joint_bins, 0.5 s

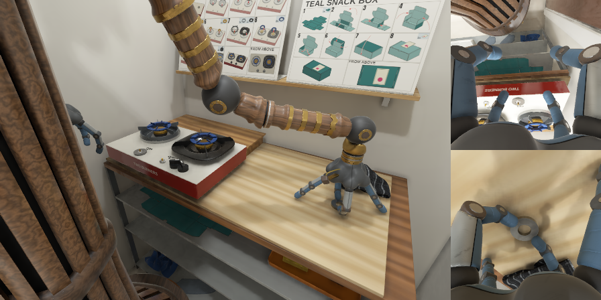R joints 30 27 65 69 -24 -81 -80, 280 -786 818, 0 -1 -100, 99 -15 0, 43, tips 0 -32 163, 139 0 163, -1 30 162, -135 0 167. L joints -2 -39 -13 140 -5 -94 -66, 269 138 982, 12 -7 -99, -22 97 -10, 120, tips 0 70 179, 69 0 179, 0 -69 179, -69 0 179. Torso joints 616. Base. Camera -374 -473 1362, 88 11 -47, 12 -99 -1

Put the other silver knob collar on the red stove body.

119 124 129 142 132 117 130 37 128 124 129 118 128 135 128 132 131 133 128 131 128 128 128 128 128 128 128 156 128 128 128 128 128 128 128 128 128 128 128 128 128 128 128 128
